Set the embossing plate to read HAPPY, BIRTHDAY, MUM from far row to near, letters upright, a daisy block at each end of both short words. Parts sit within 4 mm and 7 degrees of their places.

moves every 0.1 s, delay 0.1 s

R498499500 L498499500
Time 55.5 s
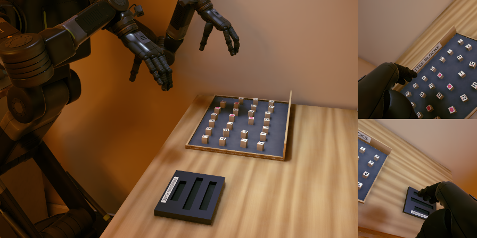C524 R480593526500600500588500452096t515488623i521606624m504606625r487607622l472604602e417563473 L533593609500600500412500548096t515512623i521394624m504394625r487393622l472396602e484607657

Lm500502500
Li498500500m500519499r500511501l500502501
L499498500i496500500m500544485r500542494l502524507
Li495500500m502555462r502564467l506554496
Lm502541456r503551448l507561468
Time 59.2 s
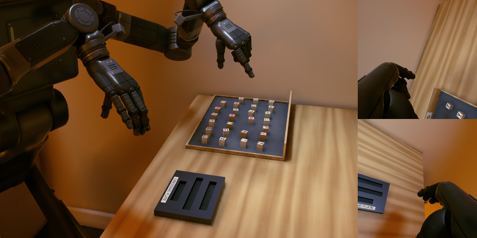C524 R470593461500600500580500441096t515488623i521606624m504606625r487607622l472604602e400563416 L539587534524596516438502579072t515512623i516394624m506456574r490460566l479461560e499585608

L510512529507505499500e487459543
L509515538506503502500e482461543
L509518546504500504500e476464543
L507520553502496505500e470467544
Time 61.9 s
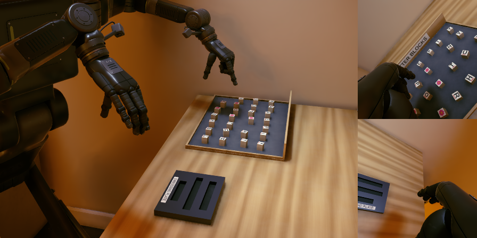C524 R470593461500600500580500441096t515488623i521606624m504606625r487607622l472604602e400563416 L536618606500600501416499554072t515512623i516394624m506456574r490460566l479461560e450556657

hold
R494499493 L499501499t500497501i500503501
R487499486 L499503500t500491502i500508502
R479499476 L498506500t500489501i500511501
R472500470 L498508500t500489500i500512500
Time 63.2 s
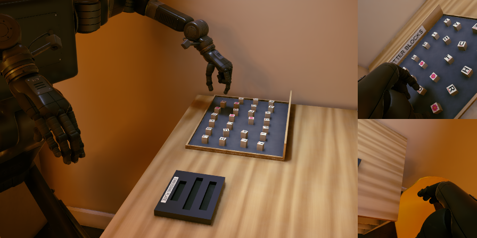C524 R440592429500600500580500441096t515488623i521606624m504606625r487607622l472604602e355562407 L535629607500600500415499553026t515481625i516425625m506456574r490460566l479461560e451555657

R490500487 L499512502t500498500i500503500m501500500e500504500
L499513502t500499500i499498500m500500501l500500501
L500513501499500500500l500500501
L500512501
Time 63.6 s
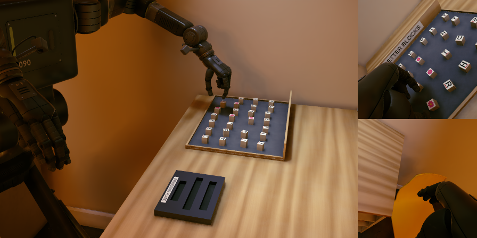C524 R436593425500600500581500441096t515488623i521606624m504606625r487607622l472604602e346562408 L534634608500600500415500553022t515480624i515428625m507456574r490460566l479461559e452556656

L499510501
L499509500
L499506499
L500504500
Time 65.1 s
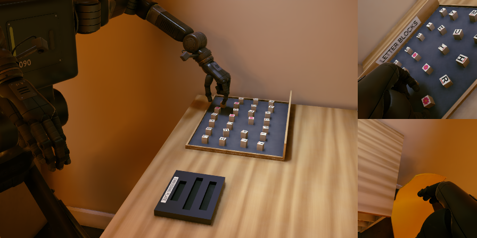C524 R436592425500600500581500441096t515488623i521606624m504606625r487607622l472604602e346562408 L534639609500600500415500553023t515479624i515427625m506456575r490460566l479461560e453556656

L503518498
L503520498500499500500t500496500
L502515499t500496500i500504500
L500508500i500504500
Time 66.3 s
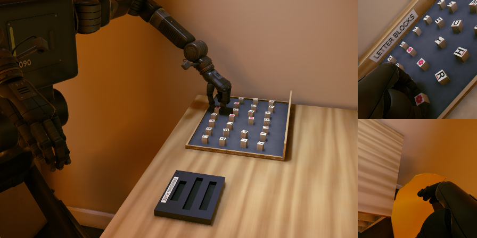C524 R436592425500600500580500441096t515488623i521606624m504606625r487607622l472604602e346562408 L535647609500600499415500552006t515468625i515438626m506456575r490460566l479461560e458557654

L500491498t501489496i502511496m500500497r500500497l501500497
L499484490t501486495i502513495
L498478480501499500500i502512496m500500497r500500497
L496476467501497500500t501487496m500500497r500500497l501500497e500504500
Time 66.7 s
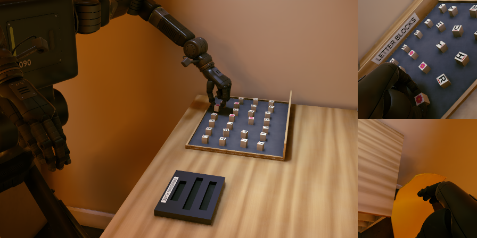C524 R436592425500600500580500441096t515488623i521606624m504606625r487607622l472604602e346562408 L535643607500600499415500552004t515467624i516440625m506456572r490460563l479461557e457556655

L495478457500496500500m500500497
L495485447500496500500m500500497r500500497
L494492441500496500500m500500497r500499497l500500498
L494497437500496500500
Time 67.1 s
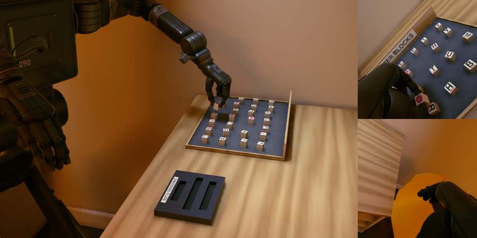C524 R436592425500600500580500441096t515488623i521606624m504606625r487607622l472604602e346562408 L533636590500600500412500548005t515467624i516440625m506456568r490461560l479461555e459558654

L494499437500496500500m500500497r500499498l500499498
L494499438500496500500
L493499438500496500500m500500497r499499498
L493499438500496500500
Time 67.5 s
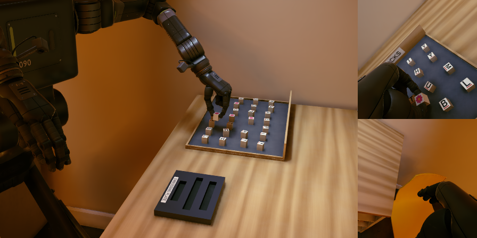C524 R436593425500600500580500441096t515488623i521606624m504606625r487607622l472604602e346562408 L531635566500600500410500543005t515467624i516440625m507456565r491460558l479460552e474559645

L492499438500496500500m500499498r500499499l500499499e546499456
L493499438500496500500
L493499438500496500500
L493500439500496500500r499498499l500499499
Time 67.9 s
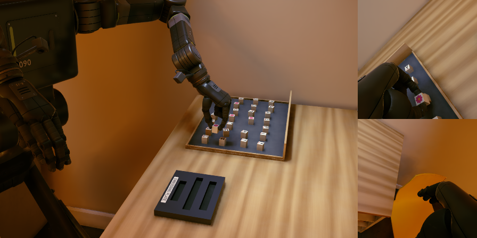C524 R437593425500600500580500441096t515488623i521606624m504606625r487607622l472604602e346562408 L528635542500600500408500539005t515467624i516440625m507455563r490459557l479459551e492559628

L492499438500497500500
L493499438500497500500e526503438
L493499440499496499500e520503436
L493500440499496498500e515504435
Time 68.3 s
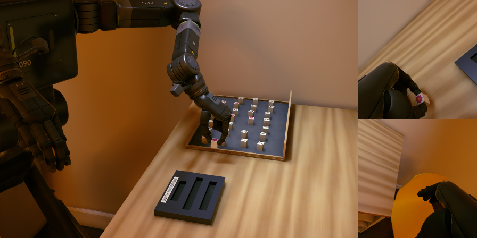C524 R437593424500600500580500441096t515488623i521606624m504606625r487607622l472604602e346562408 L525636518500600500406500534005t515467624i516440625m507455563r490457556l478458551e505561605

L492502441499496496500e510507436
L491504443498497493500e505510438
L492505449497497490500e500512445
L493506460496497488500e497513456
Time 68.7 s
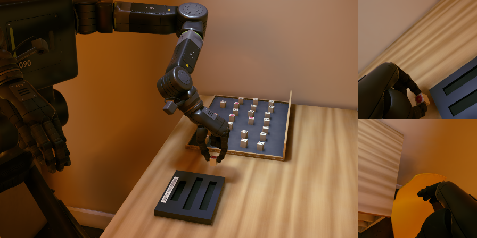C524 R437593424500600500580500441096t515488623i521606624m504606625r487607622l472604602e346562408 L522637495506600499405506529005t515467624i516440625m507455563r490457556l478458551e509563580

L494506471496498489500
L496505485497499492500
hold
hold
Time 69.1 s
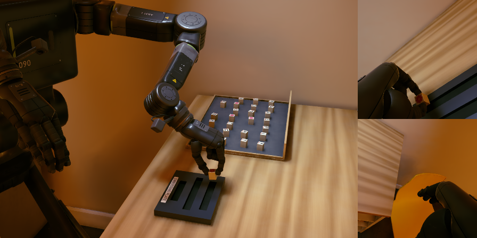C524 R436593424500600500580500441096t515488623i521606624m504606625r487607622l472604602e346562408 L521639485518598495405519526005t515467624i516440625m507455563r490457556l478458551e508568566

hold
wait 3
L499499503
hold
hold
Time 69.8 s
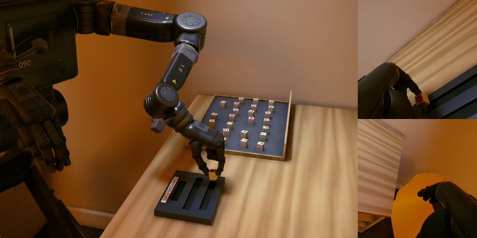C524 R437593424500600500580500441096t515488623i521606624m504606625r487607622l472604602e346562408 L521639485519598495406519527005t515467624i516440625m507455563r490457556l478458551e508568566

hold
L500505501500498499500
L499511501500496498500
L498513502500497498500
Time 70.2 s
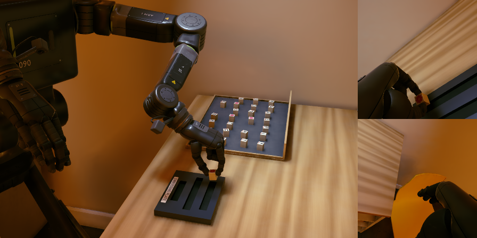C524 R437593424500600500580500441096t515488623i521606624m504606625r487607622l472604602e346562408 L521641485519598495405520525005t515467624i516440625m507455563r490457556l478458551e508569566

L499509503
L498504503
L497501503
L498501502500500503500
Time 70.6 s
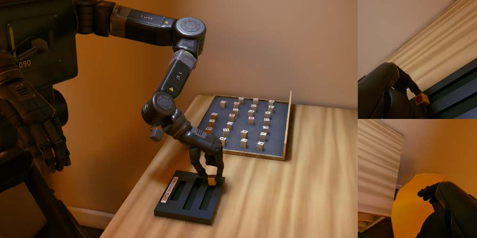C524 R437593424500600500580500441096t515488623i521606624m504606625r487607622l472604602e346562408 L521644486521598495405521523005t515467624i516440625m507455563r490457556l478458551e507572565

L501502502501500506500
L503503501503500510500
L504504501503500512500e501494501
L504503500503500511500
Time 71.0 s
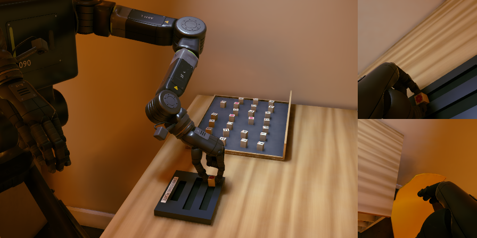C524 R437593424500600500580500441096t515488623i521606624m504606625r487607622l472604602e346562408 L521645486512599498404512524005t515467623i516439625m507455563r490457556l478458551e507572565

L503502501502500508500t503489497i502514496
hold
hold
hold
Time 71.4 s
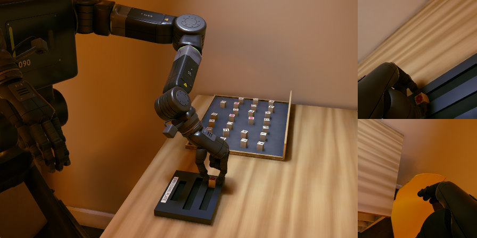C524 R436593424500600500580500441096t515488623i521606624m504606625r487607622l472604602e346562408 L522646486503600500403503524005t515467624i516440625m507455563r490457556l478458551e507570565

L500502501t501491498i501510497
L499503501t500497499i500503499
Lt500501500i500499500
L499502502i500499500
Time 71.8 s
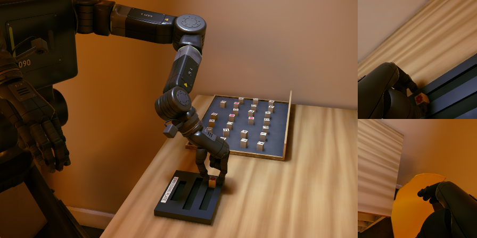C524 R436593424500600500580500441096t515488623i521606624m504606625r487607622l472604602e346562408 L522646486503600500403503524006t515467624i515439625m507455563r490457556l478458551e507570565

L498500502t500502500i500498500
L497497502t500503500i500498500
L498491502t500507500i500494500m500500502r500501501l500501501
L500484503t501510501i500490500m500499504r500501502
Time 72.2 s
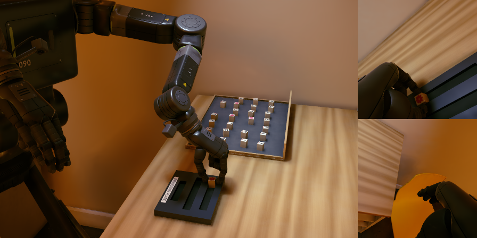C524 R437593424500600500580500441096t515488623i521606624m504606625r487607622l472604602e346562408 L521645486503600500403502524009t515470624i515436626m507455563r490457556l478458551e507570566

L503479510500502500500t500507501m500501506r500502506l501502505
L507479519500503500500i499496500m500500506r500501504l501501503
L513481531500505500500m500501505r500501507l501501506e504485535
L517484540500506501500i500501500m500501505e502486546
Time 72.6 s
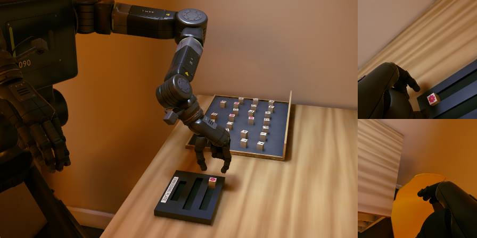C524 R436593424500600500580500441096t515488623i521606624m504606625r487607622l472604602e346562408 L523638490503600500404503526022t515478625i515427626m507455570r490459561l478460555e509566571

L522490550500507501500m499500502r500501504l500501504e499487556
L524495556500507501500m499500502r500500502e494492562
L525499559500507501500e490492561
L525499559500507501500
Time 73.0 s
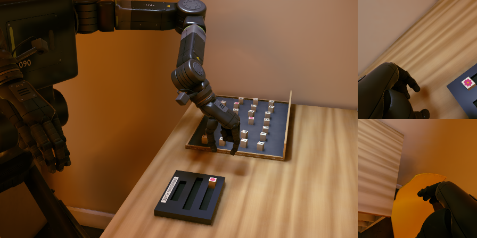C524 R437593424500600500580500441096t515488623i521606624m504606625r487607622l472604602e346562408 L531635509502600500406502535021t515478625i515428626m506456573r490460566l478461559e508562591

L525499559500507500500m500500501
L525499559500507500500
L525499558500507500500
L525500557500506501500
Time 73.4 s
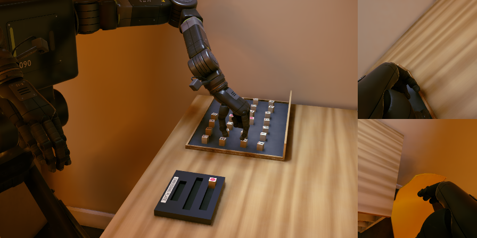C524 R437593424500600500581500441096t515488623i521606624m504606625r487607622l472604602e346562408 L541635532501600500410501544021t515478625i515428626m506456574r490460566l478461559e502560613

L524503555500506501500e478496535
L521507550500507501500e481497527
L517508540500506500500e486497519
L512507529500505500500e490499513
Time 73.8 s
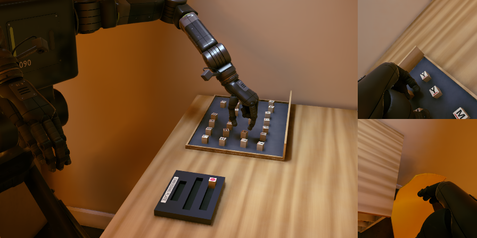C524 R437593425500600500580500441096t515488623i521606624m504606625r487607622l472604602e346562408 L550637552500600500414500552021t515478625i515428626m506456574r490460566l478461559e493559627

L507503516e494501507
hold
hold
hold
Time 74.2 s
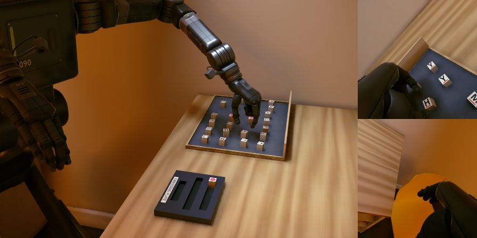C524 R437593425500600500580500441096t515488623i521606624m504606625r487607622l472604602e346562408 L552639558500600500416500555021t515478625i515428626m506456574r490460566l478461559e490559631

hold
hold
hold
L500499498
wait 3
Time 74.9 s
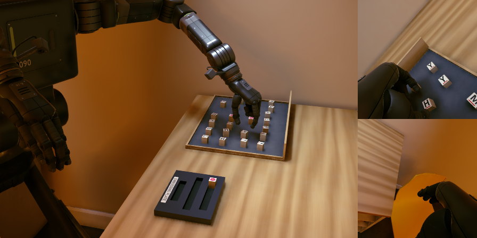C524 R437593425500600500580500441096t515488623i521606624m504606625r487607622l472604602e346562408 L552639558500600500416500555021t515478625i515428626m506456574r490460566l478461559e491559630

L499508501t500496500i499504500
L499517503500501500500t500494500i499506500
L499520503t500494500i500506500
L499516502t500495500i500507500
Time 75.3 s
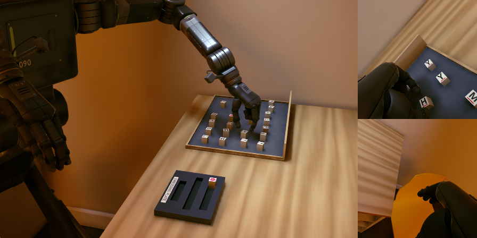C524 R437593425500600500580500441096t515488623i521606624m504606625r487607622l472604602e346562408 L552643558500600500416500555015t515474625i515431626m506456574r490460566l478461559e491560630

L499509500t500495500i501507500
Lt500495500i501507500
Lt500495500i501507500
Lt500498499i500503499
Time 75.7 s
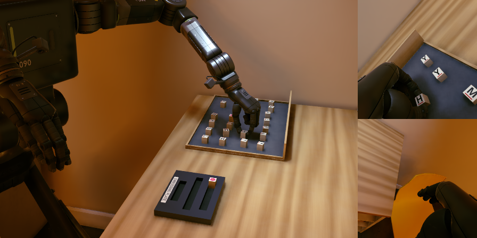C524 R437593425500600500580500441096t515488623i521606624m504606625r487607622l472604602e346562408 L552646559500600500417500555007t515469625i516438626m506456574r490460566l478461559e492561629

Lt501493498i501508497m500500499r500500499l501500499
Lt501488496i502512495m500500497r500500497l501500497
L500495500t501484495i502514495
L499490498m500500497r500500497
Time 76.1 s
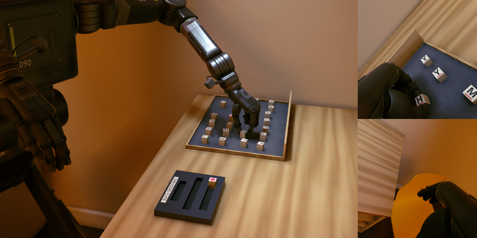C524 R437593425500600500580500441096t515488623i521606624m504606625r487607622l472604602e346562408 L552646559500600500417500555005t515468624i516441625m506456572r490460564l479461558e492561629

L496483492500498500500t502485495m500500497r500500497l501499497
L492478483500497500500i502514495m500500497
L488476471500496500500m500500497r500500497
L485477462500495500500m500500497r500499497l500500498
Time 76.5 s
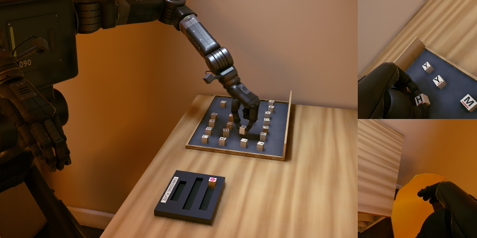C524 R437593425500600500580500441096t515488623i521606624m504606625r487607622l472604602e346562408 L551640555500600500415500553005t515468624i516440625m506456569r490460561l479460554e492560629

L481485453500494500500e518495475
L479492448501494500500m500500497r500499497l500499498
L477497444501495500500
L477499445500494500500m500500497r500499498l500499499
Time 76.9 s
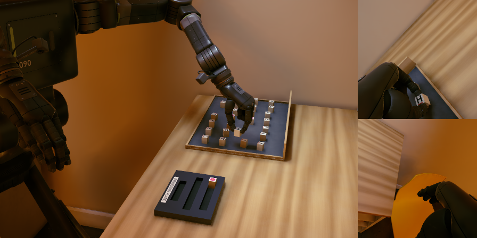C524 R437593425500600500580500441096t515488623i521606624m504606625r487607622l472604602e346562408 L543635537500600500411500546005t515468624i516440625m506455566r490459558l479460552e498558621

L477499445500494500500
L477499446500494500500
L477499445500495500500e516502445
L477500446500495499500e512503444
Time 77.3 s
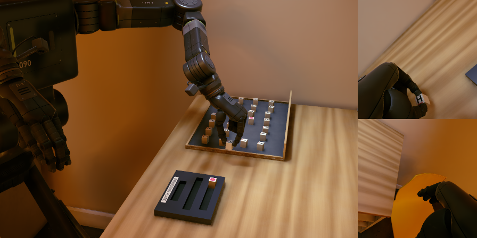C524 R437593424500600500580500441096t515488623i521606624m504606625r487607622l472604602e346562408 L535635515500600500408499539005t515468624i516440625m506455564r490458556l478459551e506560603

L477500446499495498500e508505442
L477502447499494496500e504509442
L477505450498494493500e500512442
L479506455497495490500e497513448
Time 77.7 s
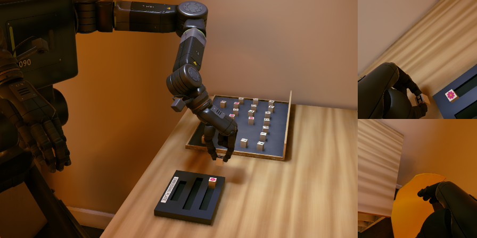C524 R437593424500600500580500441096t515488623i521606624m504606625r487607622l472604602e346562408 L526636494503600500405503532005t515468624i516440625m506455563r490458556l478459551e509562581

L482507464496496489500e495512458
L487507474496497489500
L492504487
hold
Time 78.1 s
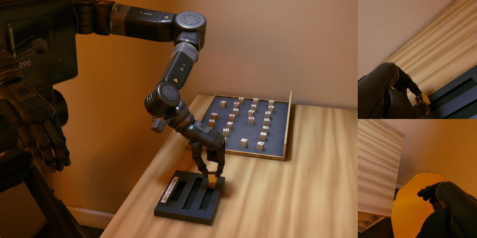C524 R436593424500600500580500441096t515488623i521606624m504606625r487607622l472604602e346562408 L520639480517598496405517527005t515468624i516440625m506455563r490458556l478459551e507567563

L500499501499500499500
hold
hold
hold
